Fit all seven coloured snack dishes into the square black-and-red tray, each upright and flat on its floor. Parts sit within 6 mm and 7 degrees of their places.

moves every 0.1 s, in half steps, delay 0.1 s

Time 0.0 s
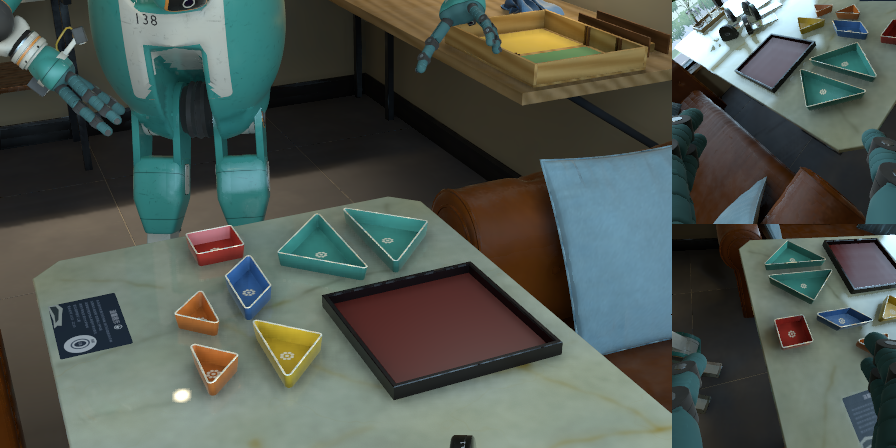C527 R401632610573568499514483403126t500425646i512574647m488574647e317620665 L547624659483556419419539544126t500575645i512426647m488426647e526609772

hold
B502502496
B509508484
B518515469
B527521455
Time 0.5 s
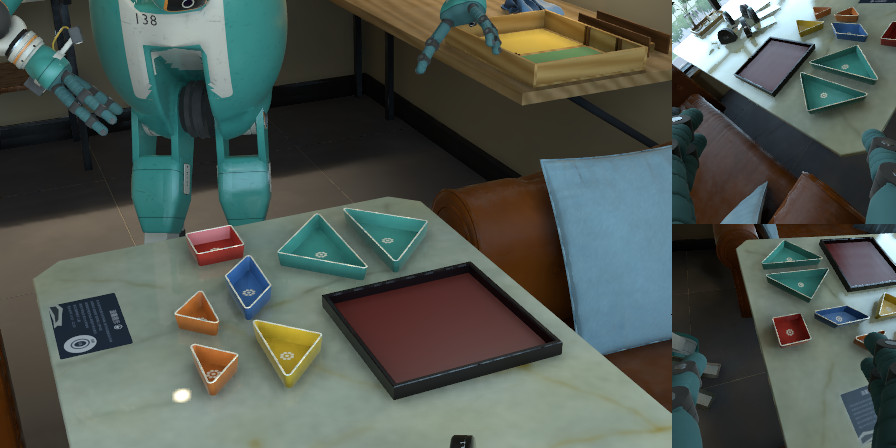C527 R399632608573568495510482402126t500425646i512574647m488574647e318620666 L547623650480555419421539547126t500575645i512426647m488426647e531609763

B533526445
B537530438
B539531435
B538529436
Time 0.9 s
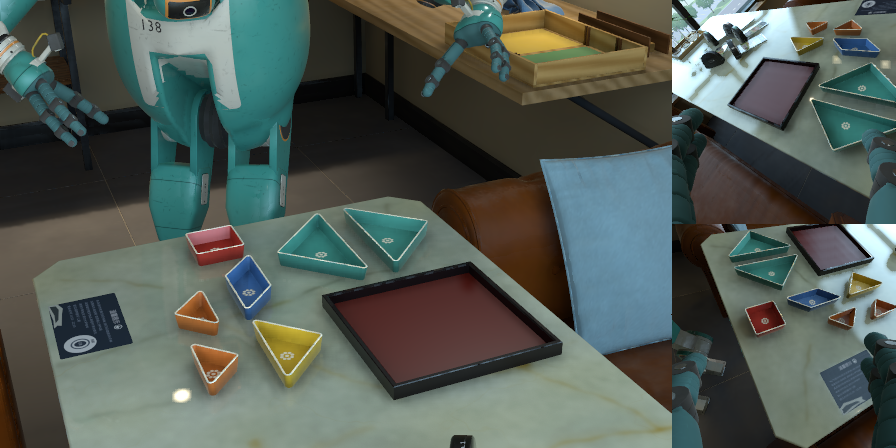C527 R392632598572568484494483402126t500425646i512574647m488574647e320620668 L545624616467556424429539559126t500575645i512426647m488426647e544609737

B535526442
B529522451
B521517464
B511510479
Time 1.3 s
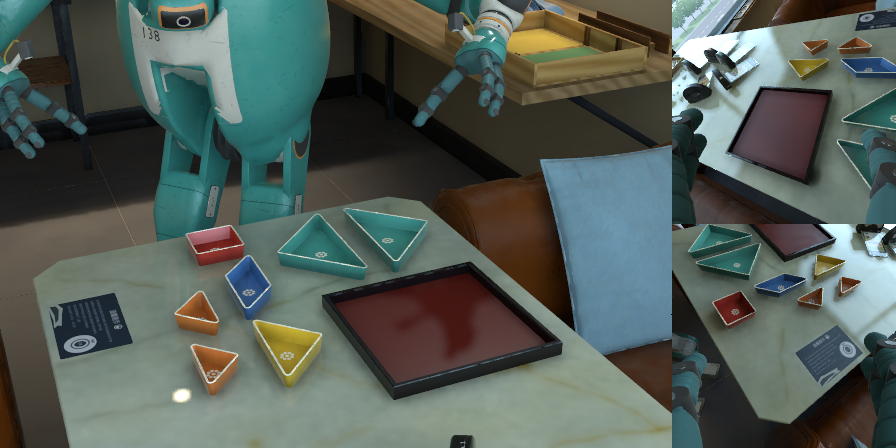C527 R382632587568568472477483404126t500425646i512574647m488574647e324620671 L536624579454556431441539570126t500575645i512426647m488426647e557609693

hold
hold
hold
hold
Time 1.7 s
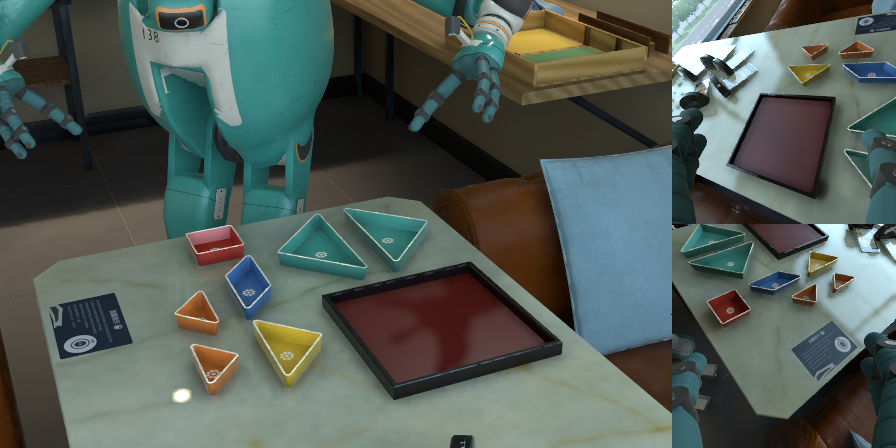C527 R382632588567568471476483404126t500425646i512574647m488574647e325620671 L535624578454556431441539571126t500575645i512426647m488426647e558609690

hold
hold
hold
L494502499500502497500t500497500i500503500m500503500
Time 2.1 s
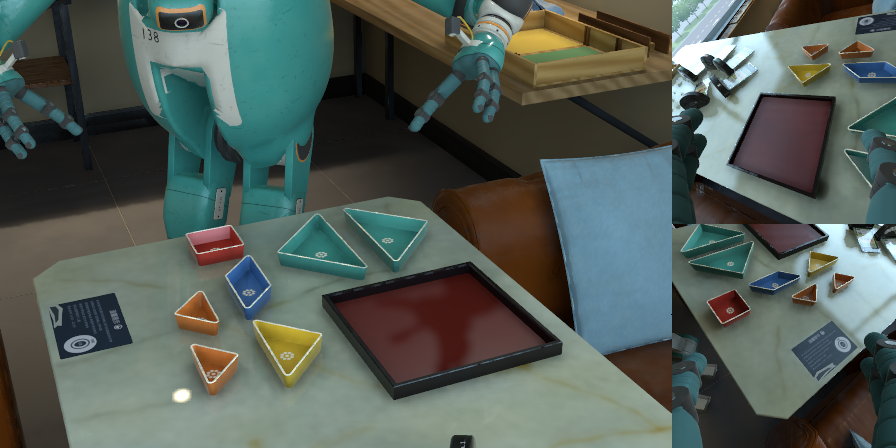C527 R382632588567568471476483404126t500425646i512574647m488574647e325620671 L535624578454556431441539571126t500575645i512426647m488426647e558609691

L490504497504504495500t500489500i500511500m500511500
L481508494507506490500t500488500i500512500m500512500
L471512492511510484500t500490500i500511500m500511500
L460514490514514482500t500493500i500511500m500511500
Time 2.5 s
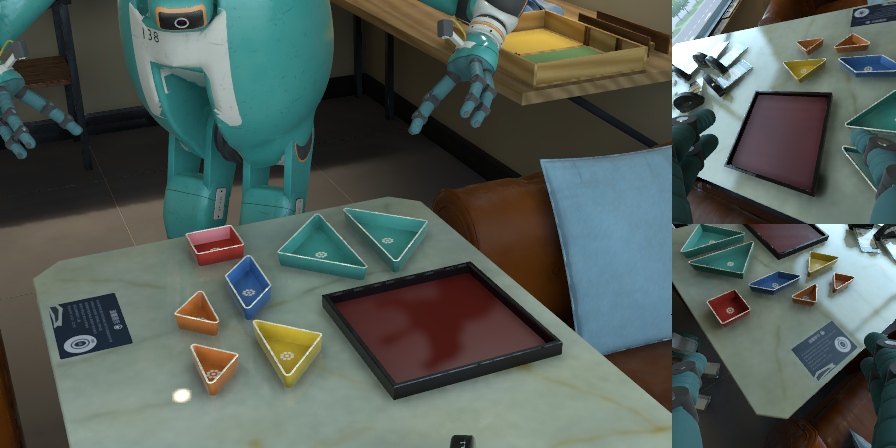C527 R382632588567568471476483404126t500425646i512574647m488574647e325620671 L532625577455561435446540574109t500564646i512438647m488438647e560607689

L452518489517518480500t500494500i500511500m500511500
L447522490520520477500t500494500i500511500m500511500
L446524491520522477500t500494500i500511500m500511500
L444528492520524477500t500493500i500511500m500511500
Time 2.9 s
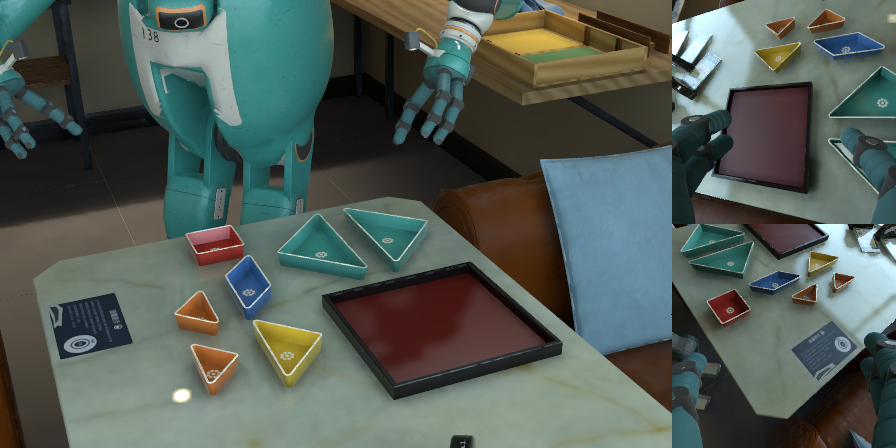C527 R382632588567568471476483404126t500425646i512574647m488574647e325620671 L522630575458575450463536586088t500556646i512450647m488450647e567600677

L445530494520524480500t500492500i500511500m500511500
L445534497521524482500t500491500i500512500m500512500
L443536498521526482500t500491500i500512500m500512500
L443542501520526483500t500491500i500512500m500512500
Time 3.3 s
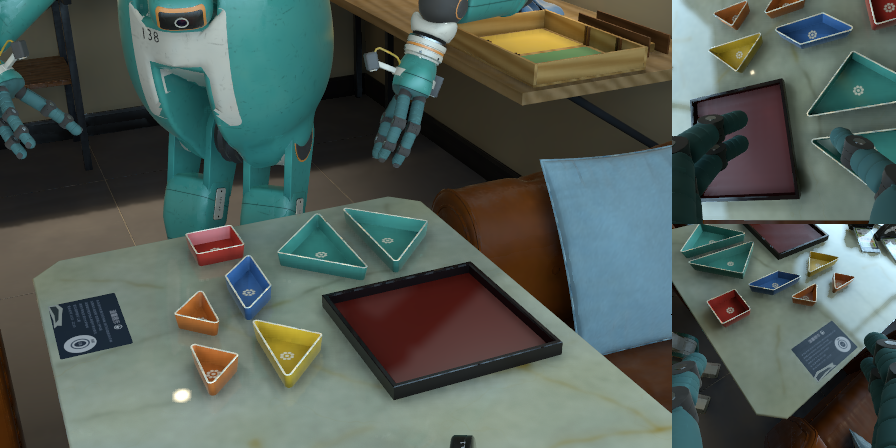C527 R382632588567568471476483404126t500425646i512574647m488574647e325620671 L510637575463588470485526595065t500546646i512464647m488464647e571593659

L444546502521526484500t500491500i500513500m500513500
L442552503523528487500t500489500i500513500m500513500
L442556506523528487500t500488500i500506500m500506500
L443564508524528489500t500487499i500506499m500506499
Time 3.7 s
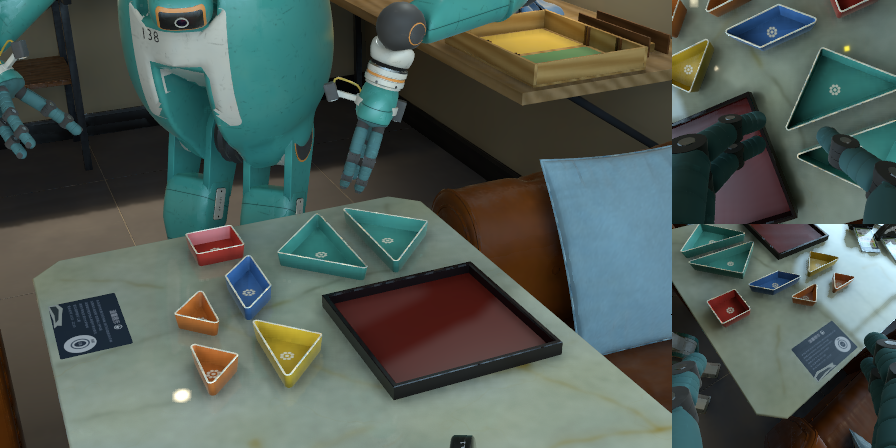C527 R382632588567568471476483404126t500425646i512574647m488574647e325620671 L498648576469595491507511599038t500534646i512479647m488479647e569587636

L443570511524528492500t500486499e451556422
L441576515522526493500t500496499i500504499m500504499e442580436
L442578516522526493500t500488496i500512497m500512497e436584445
L450572513519522496500t500497500i500500501m500500501
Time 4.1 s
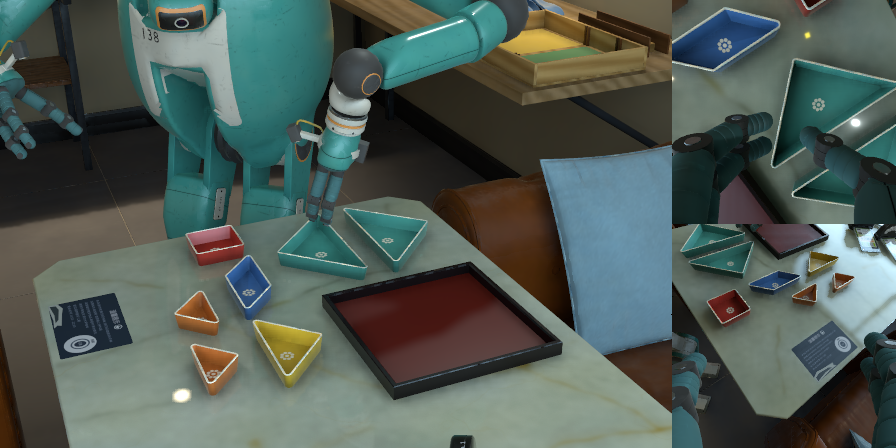C527 R382632588567568471476483404126t500425646i512574647m488574647e325620671 L486663579477596513527493596021t500522645i512483646m488483646e559596619

L460562510516518498500t500489497i500506498m500506498
L473544508512512499500t500501502i500496501m500496501
L485526506507508500500
L492512503
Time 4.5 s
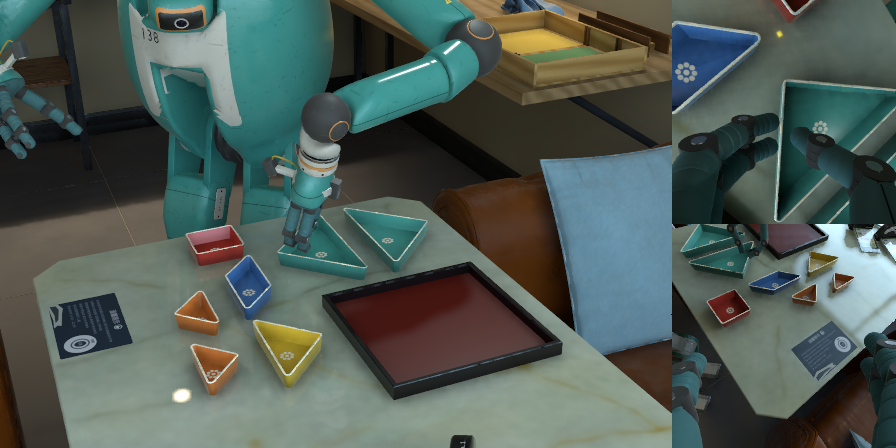C527 R382632588567568471476483404126t500425646i512574647m488574647e324620671 L478675581481594527538482591011t500515644i512487645m488487645e548609612

L498504501
hold
hold
L503508500
L504518502499500498500
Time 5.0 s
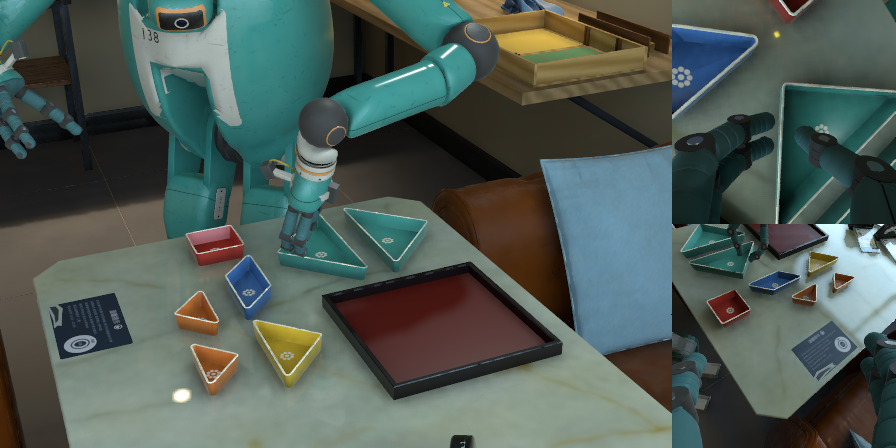C527 R382632588567568471476483404126t500425646i512574647m488574647e325620671 L478676581481594527539482590016t500518645i512484646m488484646e547610611

L502526503
L501528502
L501526502
L501522502t500496500i500503500m500503500
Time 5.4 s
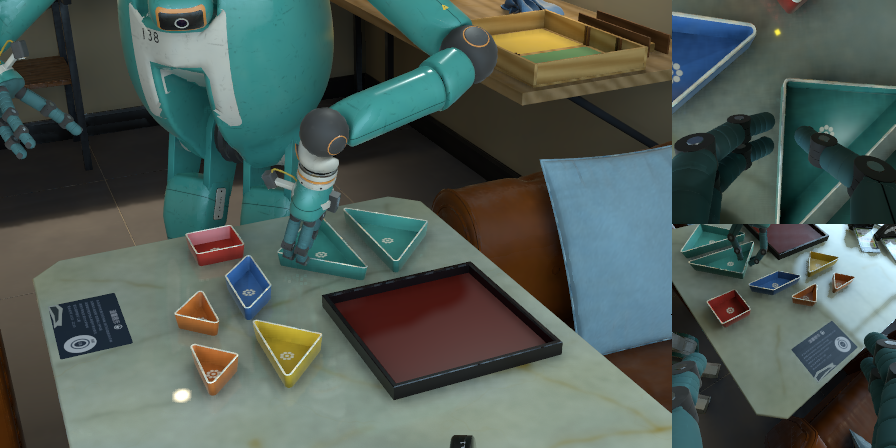C527 R382632588567568471476483404126t500425646i512574647m488574647e325620671 L479681582482595527538482590016t500518645i512484646m488484646e546612612

L500514500t500495500i500504500m500504500
Lt500495500
L500502500t500495500i500504500m500504500
Lt500495500i500504500m500504500
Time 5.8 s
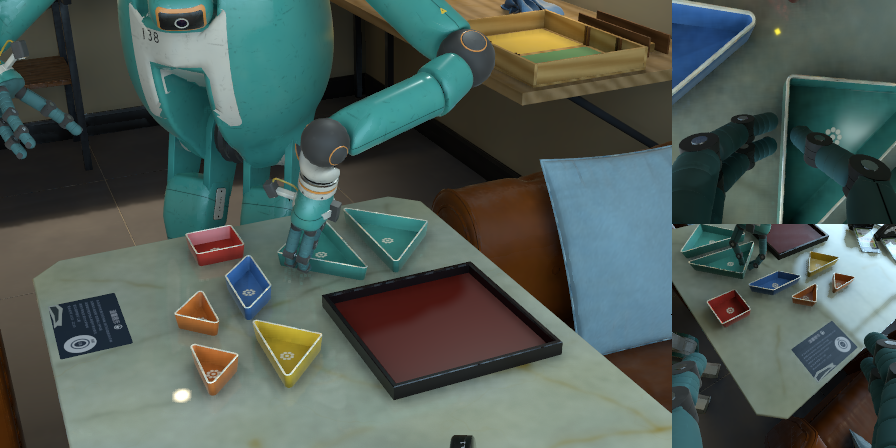C527 R382632588567568471476483404126t500425646i512574647m488574647e325620671 L479684582482595527538482591008t500513646i512488646m488488646e546613613

Lt500495500i500504500m500504500
Lt500495500i500504500m500504500
Lt500500499i500504500m500499500
Lt500494497i500504498m500504498
L500498500t500482490i500512494m500513494
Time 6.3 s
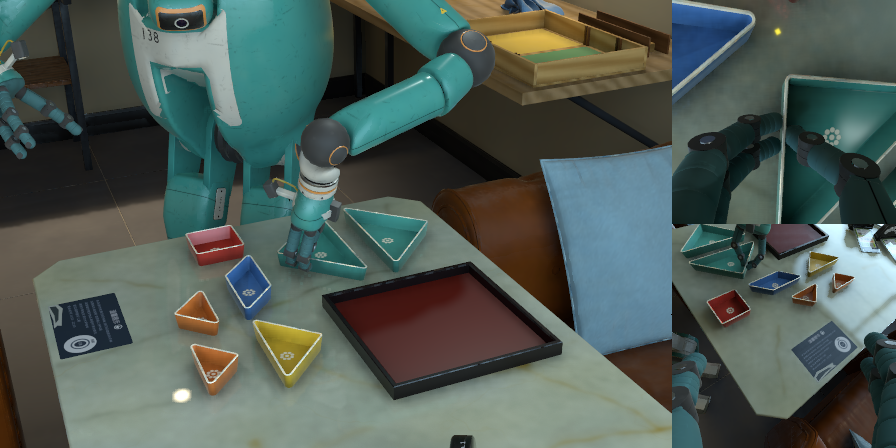C527 R382632588567568471476483404126t500425646i512574647m488574647e325620671 L479684582482595527538482591001t500509646i512491647m488491647e546613613

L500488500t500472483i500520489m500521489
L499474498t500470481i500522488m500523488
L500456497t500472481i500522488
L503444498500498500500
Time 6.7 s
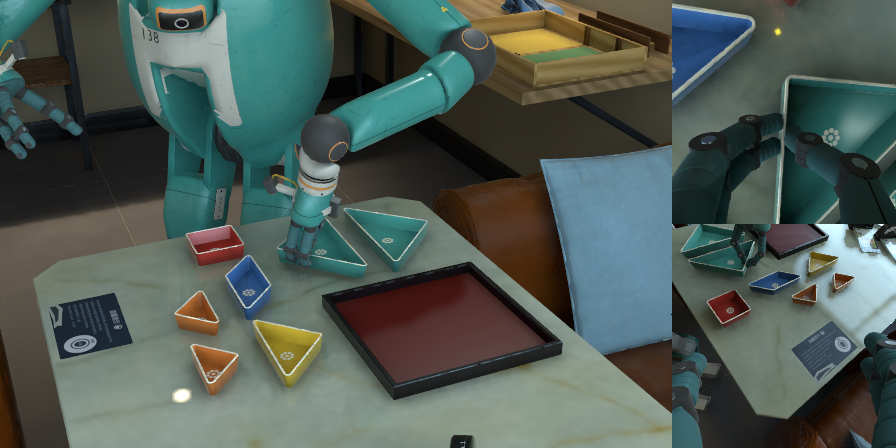C527 R382632588567568471476483404126t500425646i512574647m488574647e325620671 L479682582482595527538482591000t500506645i512493646m488492646e546612612

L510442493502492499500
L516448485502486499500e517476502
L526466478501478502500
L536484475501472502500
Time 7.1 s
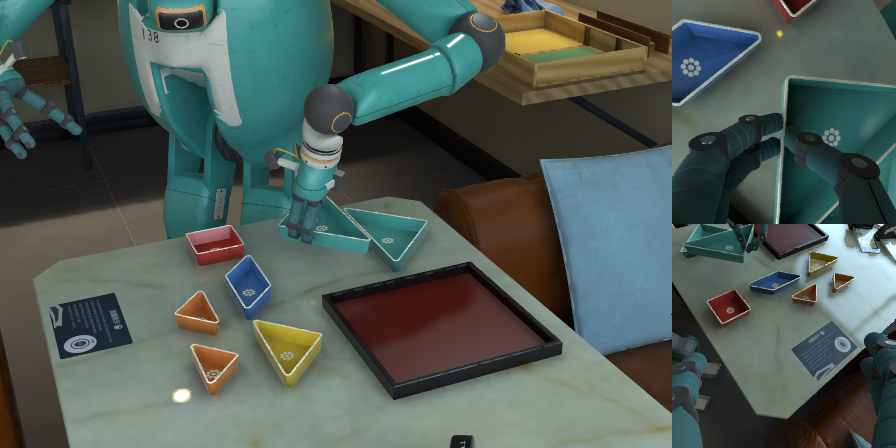C527 R382632588567568471476483404126t500425646i512574647m488574647e325620671 L480670580481595525533482593000t500505644i512494645m488492646e550606612

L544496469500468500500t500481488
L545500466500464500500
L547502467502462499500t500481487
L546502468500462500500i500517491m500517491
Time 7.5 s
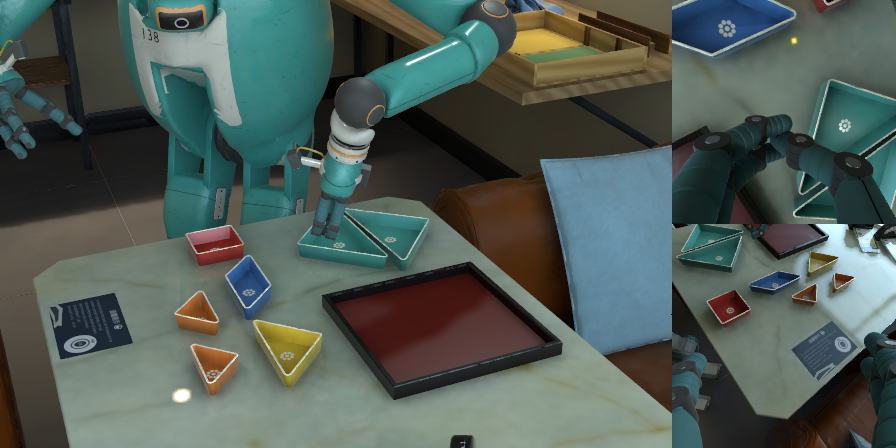C527 R382632588567568471476483404126t500425646i512574647m488574647e325620671 L489668573474594521511482598000t500497640i512498643m488498643e555602615

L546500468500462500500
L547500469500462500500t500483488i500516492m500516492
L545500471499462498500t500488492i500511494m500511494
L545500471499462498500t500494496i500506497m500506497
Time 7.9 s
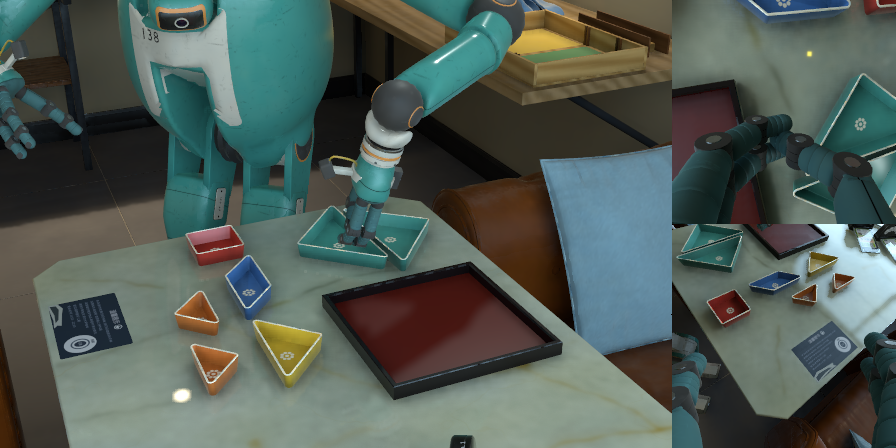C527 R382632588567568471476483404126t500425646i512574647m488574647e325620671 L499668566469594513483481597000t500497641i512498644m488498644e558599619

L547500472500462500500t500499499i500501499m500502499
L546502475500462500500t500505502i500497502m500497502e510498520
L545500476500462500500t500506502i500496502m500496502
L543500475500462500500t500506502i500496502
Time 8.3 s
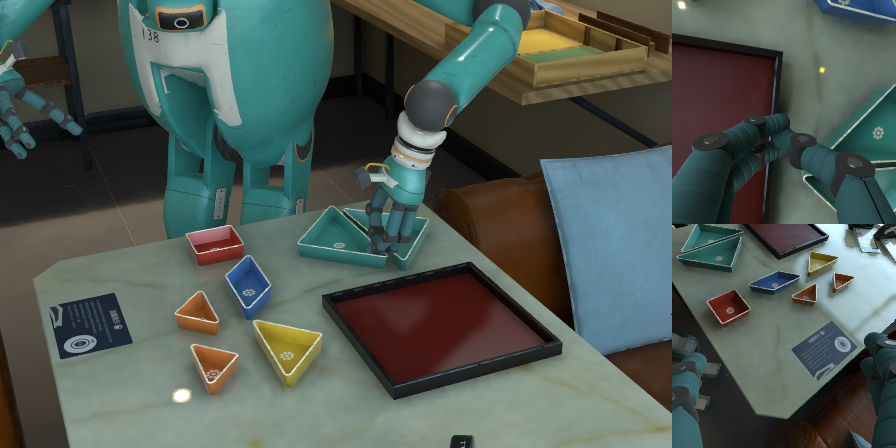C527 R382632588567568471476483404126t500425646i512574647m488574647e325620671 L509668560467594504456481588000t500500641i512496645m488496645e561597623

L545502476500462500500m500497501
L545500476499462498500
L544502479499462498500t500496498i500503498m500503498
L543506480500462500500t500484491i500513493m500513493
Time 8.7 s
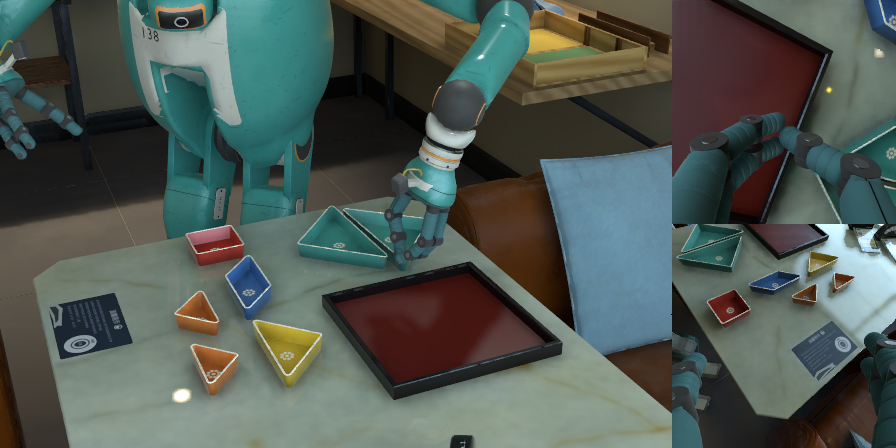C527 R382632588567568471476483404126t500425646i512574647m488574647e325619671 L518668555467594495433481572000t500505643i512493646m488493646e563596626

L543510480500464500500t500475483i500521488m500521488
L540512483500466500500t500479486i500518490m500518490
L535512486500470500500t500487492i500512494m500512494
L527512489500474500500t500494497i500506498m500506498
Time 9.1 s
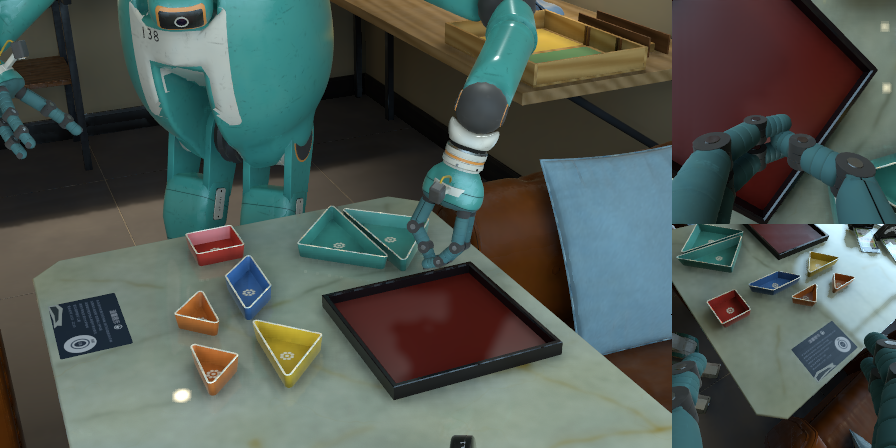C527 R382632588567568471476483404126t500425646i512574647m488574647e325619671 L527670550470594486416481551000t500498640i512498644m488498644e564596628

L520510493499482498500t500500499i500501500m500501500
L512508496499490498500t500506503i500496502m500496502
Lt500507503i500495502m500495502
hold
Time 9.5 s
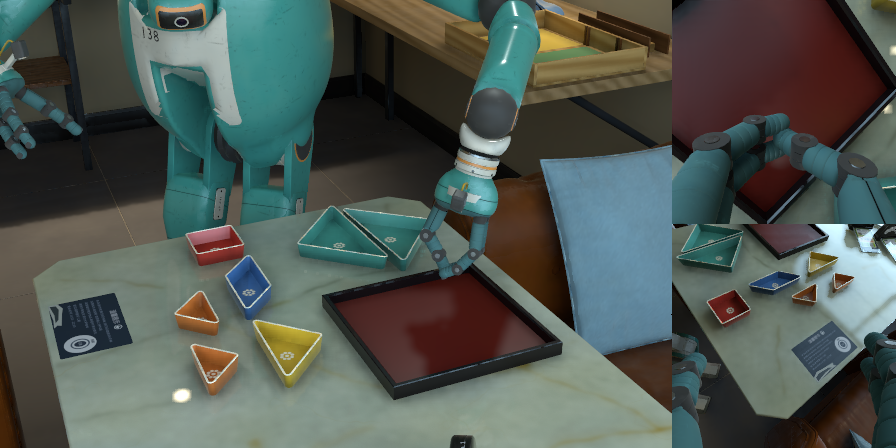C527 R382632588567568471476483404126t500425646i512574647m488574647e325619671 L532672548472594482410481539000t500501641i512496645m488496645e564597629

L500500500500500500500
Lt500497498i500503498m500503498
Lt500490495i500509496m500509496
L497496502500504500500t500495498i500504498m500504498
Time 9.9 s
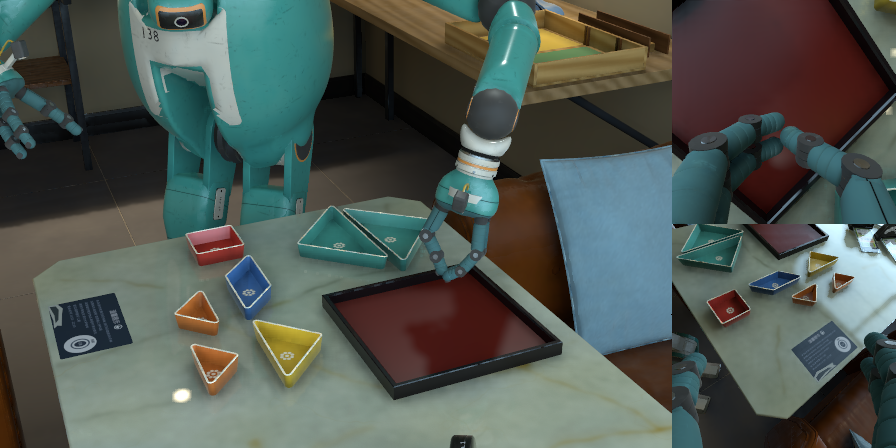C527 R382632588567568471476483404126t500425646i512574647m488574647e325619671 L532672548472594482410481538000t500505643i512493646m488493646e564597629

L492494506500506497500t500508502i500494501m500494501
L487490510499512496500t500516503i500488502m500488502
L481488514501520494500t500515503i500489502m500489502e503494500
L473486521500526493500
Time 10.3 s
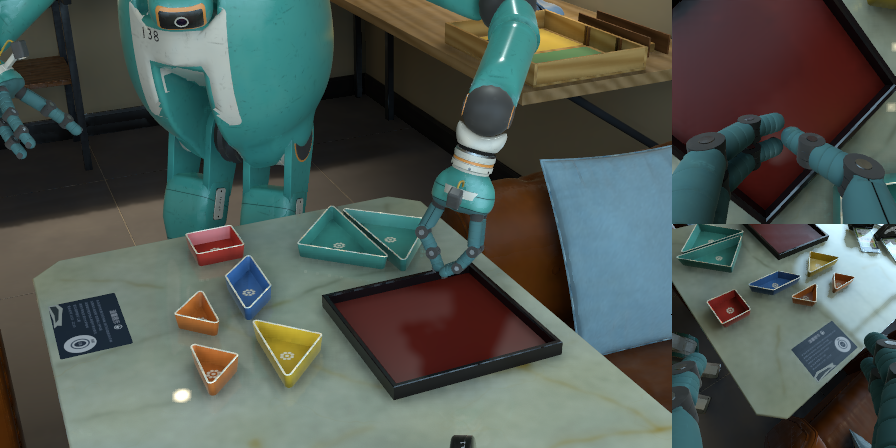C527 R382632588567568471476483404126t500425646i512574647m488574647e325619671 L531671549473595483411483543003t500510643i512490646m488490646e564595629

L467488523501530492500t500503501i500497500m500497500
L464490525501534492500
L463496528501536492500
L463498528501536492500t500499500i500501500
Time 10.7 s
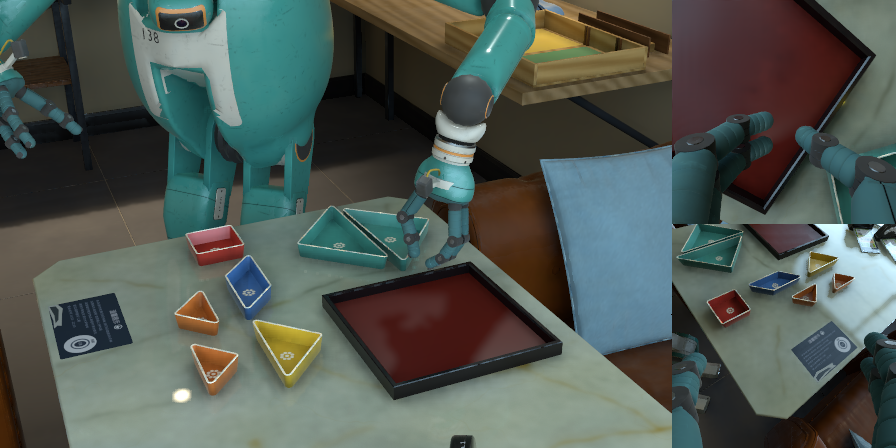C527 R382632588567568471476482404126t500425646i512574647m488574647e324620671 L524668554476596489422487561018t500518645i512483647m488483647e565593628

L463500528502536493500m500501500
L463500531502536493500
L463500531502536493500
L463500531504536495500
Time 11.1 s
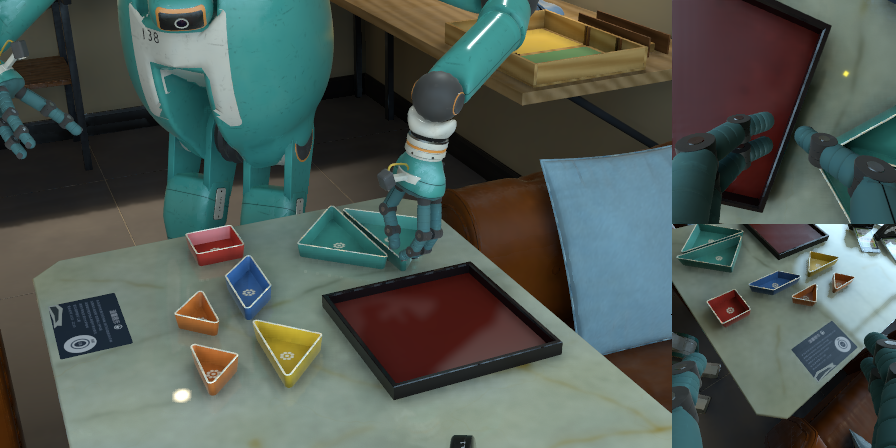C527 R382632588567568471476483404126t500425646i512574647m488574647e324620671 L515668562480598496443491582017t500518645i512484647m488484647e564591625

L461500532505536496500
L463500533503536498500
L463500533503536498500
L463500533505536496500
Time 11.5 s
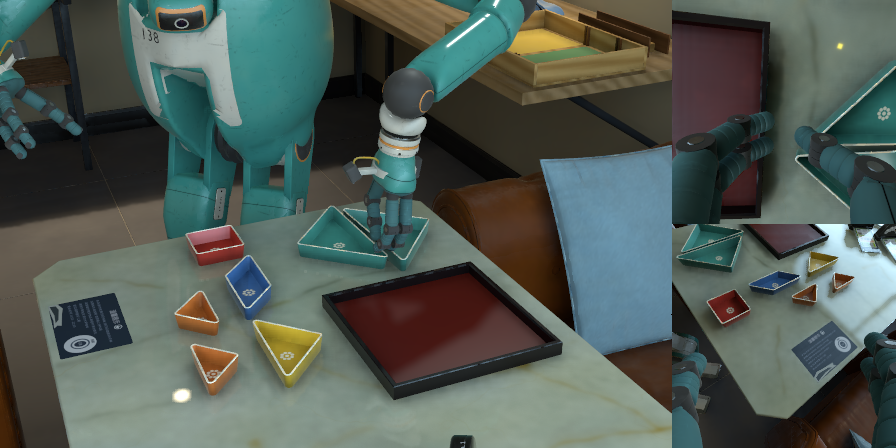C527 R382632588567568471476483404126t500425646i512574647m488574647e324620671 L508668568483598503464491593016t500518645i512484647m488484647e563591623

L461498532505536496500
L463498533504536499500
L461500535506536501500
L462506536506536501500e483524488
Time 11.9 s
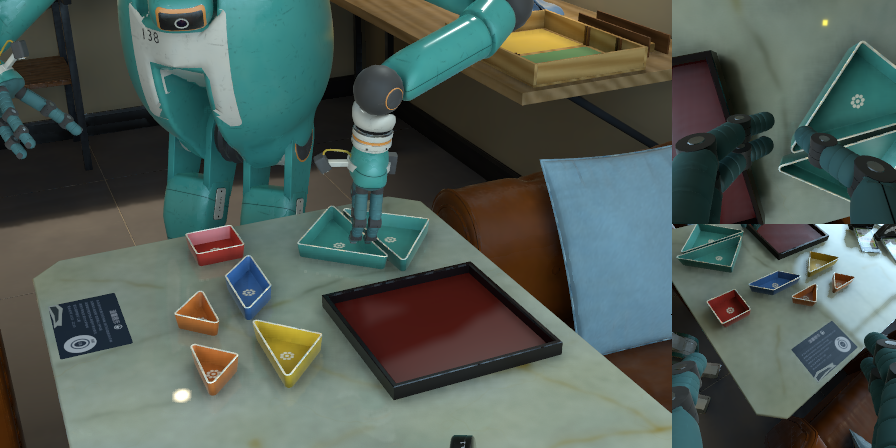C527 R382632588567568471476483404126t500425646i512574647m488574647e324620671 L500668576487599510490489599016t500518645i512484647m488484647e561593620

L462510536506536501500
L462516536506534501500
L464524535506532501500
L467524530506528501500
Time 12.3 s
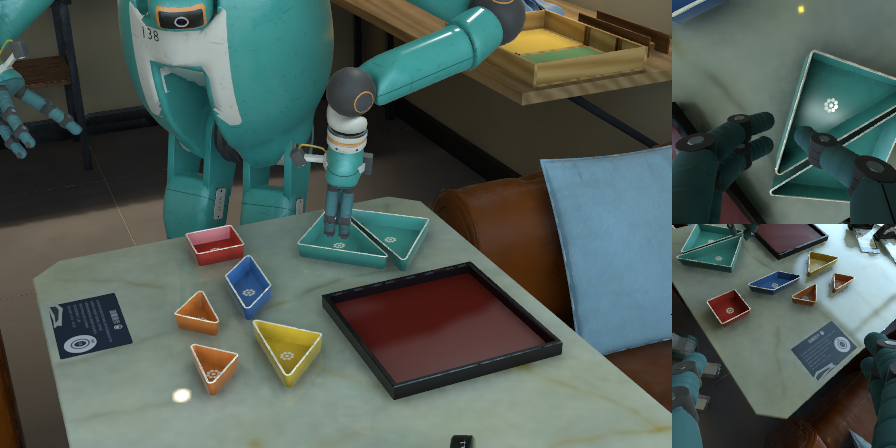C527 R382632588567568471476483404126t500425646i512574647m488574647e325619671 L492670584490598517516485598016t500518645i512484647m488484647e557598617

L475522524506524501500
L483518518504516502500
L490512510501510502500
L495508504
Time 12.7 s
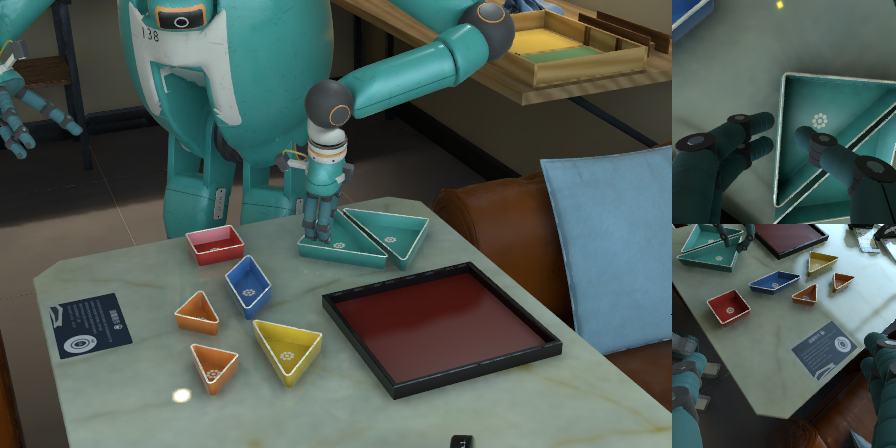C527 R382632588567568471476483404126t500425646i512574647m488574647e325619671 L486675589493597522534482592016t500518645i512484647m488484647e553604615

L498502501
hold
hold
L502510499
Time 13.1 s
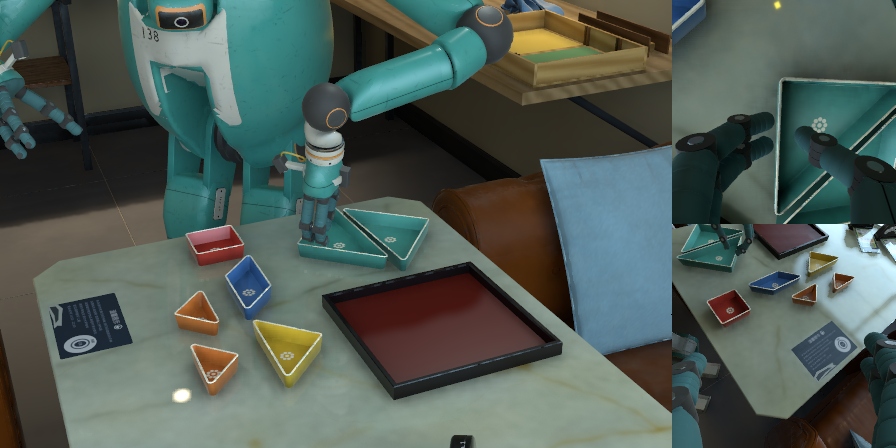C527 R382632588567568471476483404126t500425646i512574647m488574647e325619671 L486676590493597522535482592016t500518645i512484647m488484647e553604615

L502520499
L501528502
L501530502
L500528500
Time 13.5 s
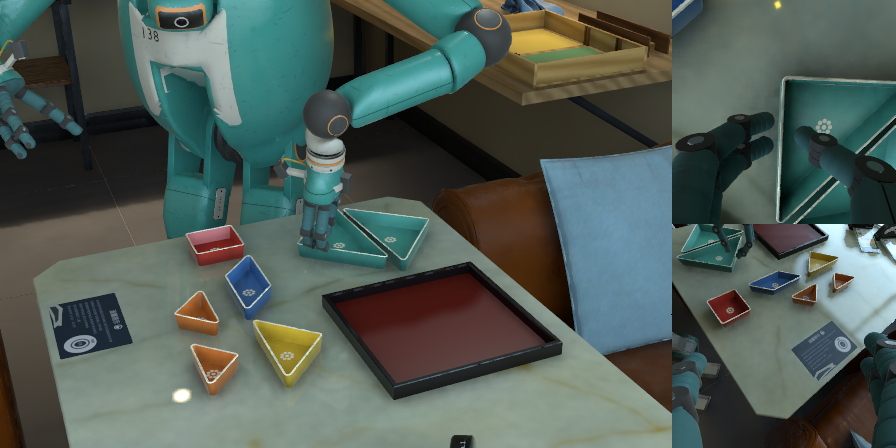C527 R382632588567568471476483404126t500425646i512574647m488574647e325619671 L486679590493597522535482592016t500518645i512484647m488484647e552606615

L500522500t500496500i500505500m500505500
L500514500i500506500
L500508500t500496500i500506500m500506500
Lt500496501i500506500m500506500
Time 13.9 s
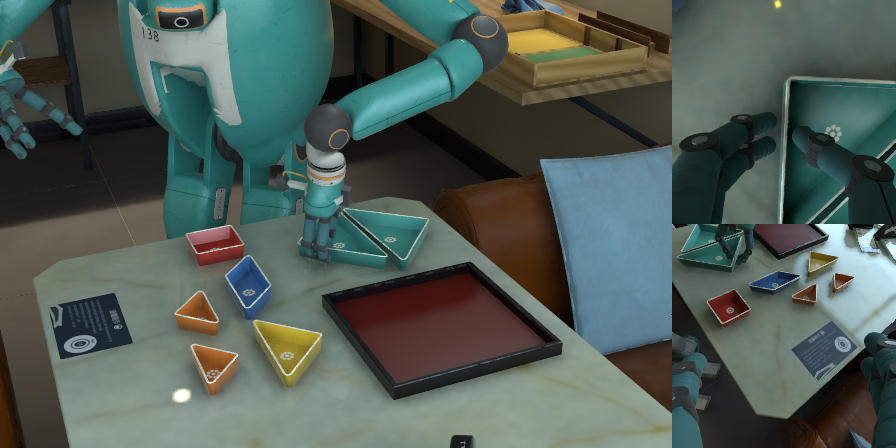C527 R382632588567568471476483404126t500425646i512574647m488574647e325619671 L486684590493597522535482592010t500515645i512487647m488487647e551608616

L500500500t500496501i500506500m500506500
Lt500495500i500506500m500506500
Lt500494499
Lt500488494i500509495m500509495
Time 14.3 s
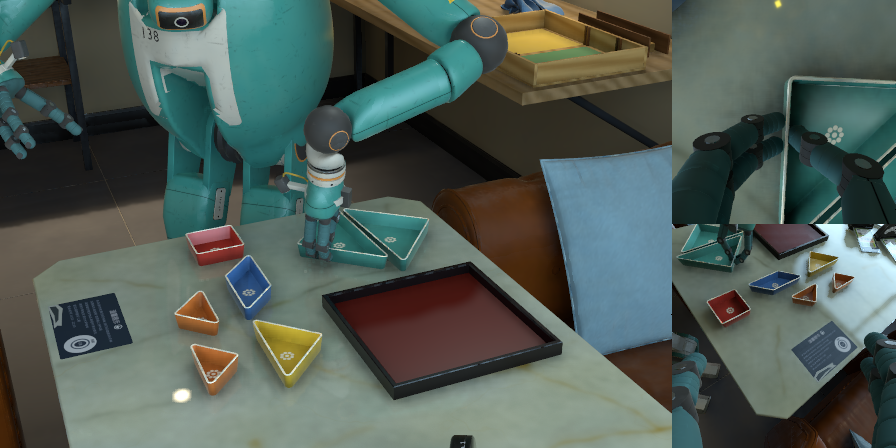C527 R382632588567568471476483404126t500425646i512574647m488574647e325619671 L486685590493597522535482592000t500511646i512493648m488493648e551608616

Lt500477487i500518490m500517490
L500498500t500469479i500525485m500524485
L500488500i500524486
L500474500i500524486
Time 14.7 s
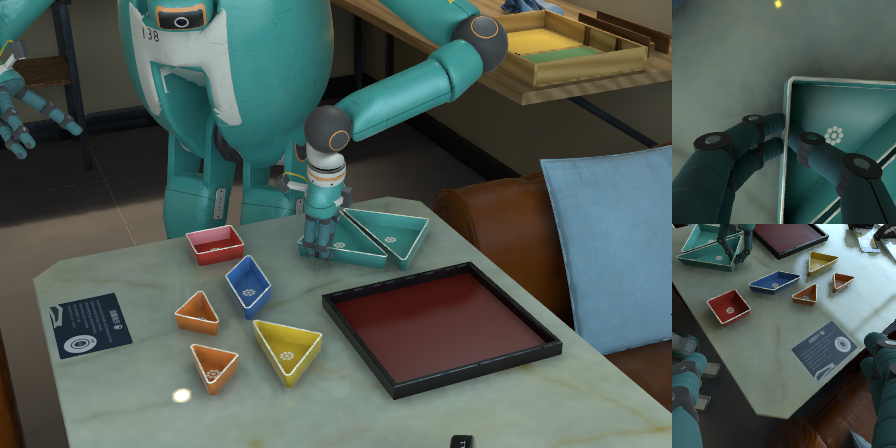C527 R382632588567568471476483404126t500425646i512574647m488574647e325619671 L486684590493597522535482592000t500508645i512495646m488494646e551608616

L502456499502498499500
L503444498t500471481e511476494
L507442490500492500500
L514450485501486502500
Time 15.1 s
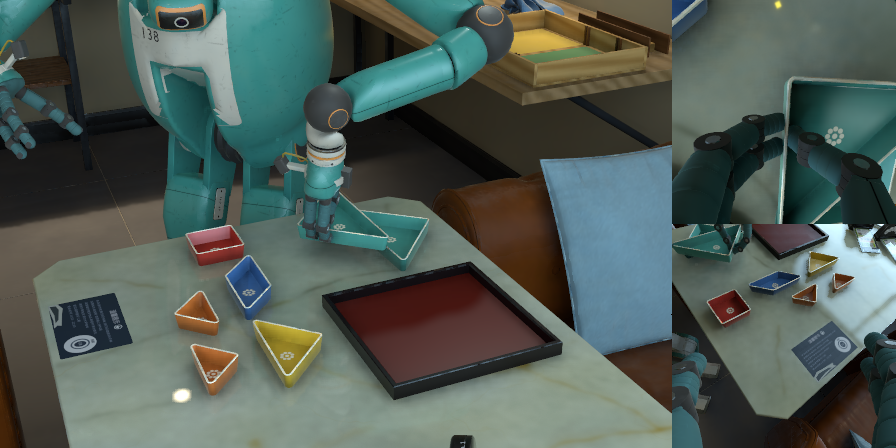C527 R382632588567568471476483404126t500425646i512574647m488574647e325619671 L487675589493597522534481592000t500508645i512495646m488494646e553604615

L523466477501480502500
L531484471502474499500
L536496465502468499500
L538500461500464500500
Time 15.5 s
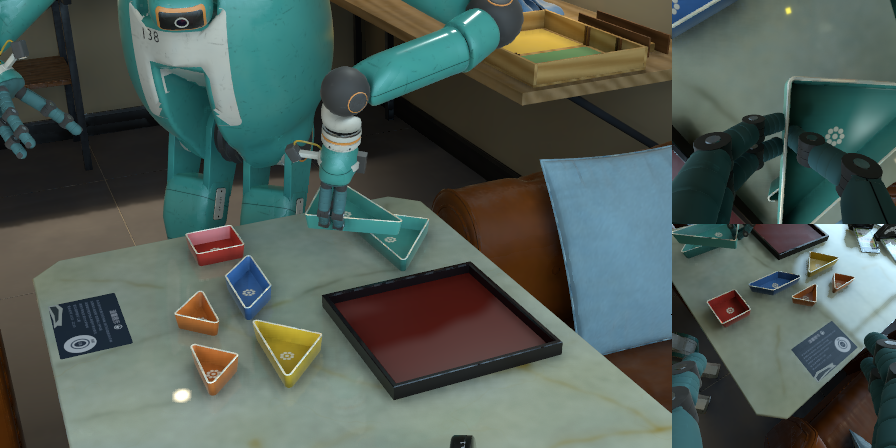C527 R382632588567568471476483404126t500425646i512574647m488574647e325620671 L492668584489597521518481597000t500508645i512495646m488494646e557598616

L540500460500462500500
L541500461502462499500
L539500463500464500500
L541498464499464498500
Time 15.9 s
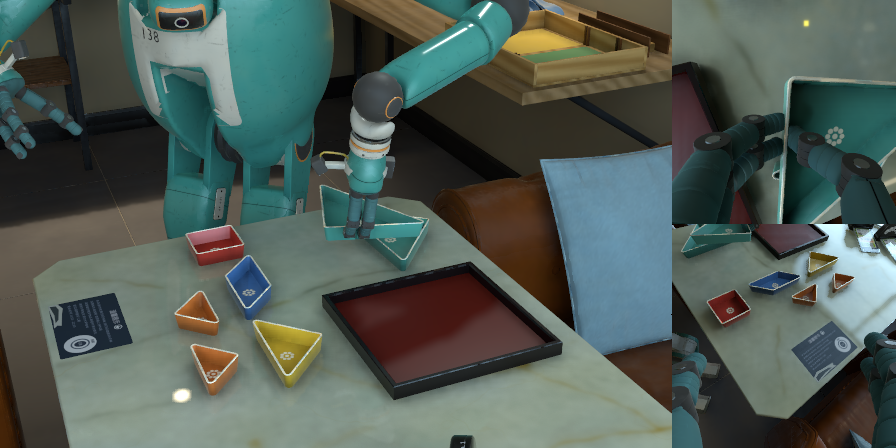C527 R382632588567568471476483404126t500425646i512574647m488574647e325620671 L501669575484597518490481598000t500508645i512495646m488494646e559595618

L541498464499464498500
L539500465500464500500
L538500464500462500500e504504509
L539500465502462499500
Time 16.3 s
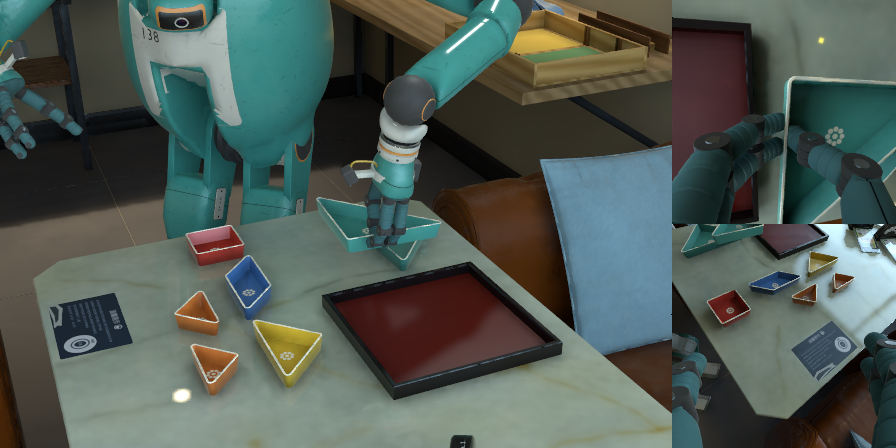C527 R382632588567568471476483404126t500425646i512574647m488574647e325620671 L509668567480597512464481591000t500508645i512495646m488494646e561593620

L539500468500464500500
L539498465499464498500
L539500468500464500500
L539500468500462500500
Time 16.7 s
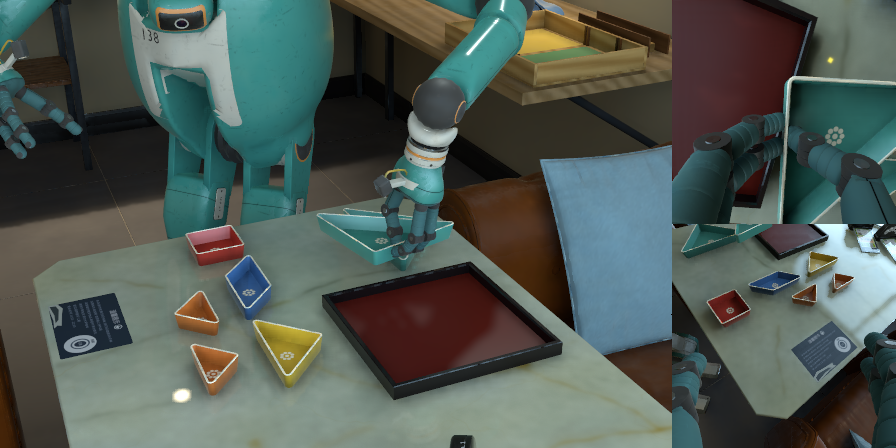C527 R382632588567568471476483404126t500425646i512574647m488574647e324620671 L517669560478597507440481578000t500508645i512495646m488494646e562593621

L538504471500462500500
L537504469500464500500
L535508471500464500500
L534510472500466500500
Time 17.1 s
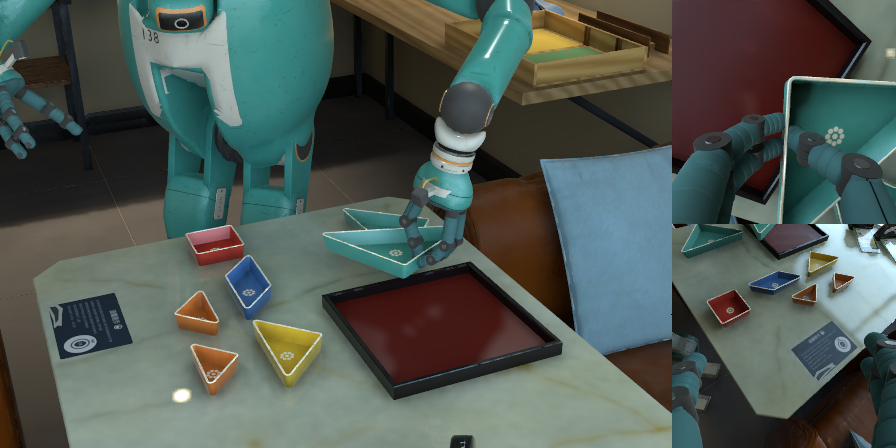C527 R382632588567568471476483404126t500425646i512574647m488574647e324620671 L527670552476597499419480556000t500508645i512495646m488494646e562593622

L530512477499472498500
L524512482499476498500
L517510490500484500500
L510506493500490500500
